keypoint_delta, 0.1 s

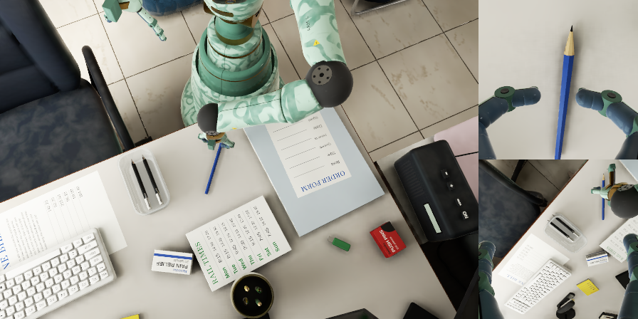R -171 576 399, 0 100 0, 93 0 -36, 83, tips 0 -50 96, 0 49 97. L -52 951 317, 0 100 0, 96 0 -26, 21, tips 0 16 85, 0 -16 84. Camera 979, 0 96 28, 100 0 0

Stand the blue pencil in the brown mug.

R500500500 L506512502t500500500i500500499
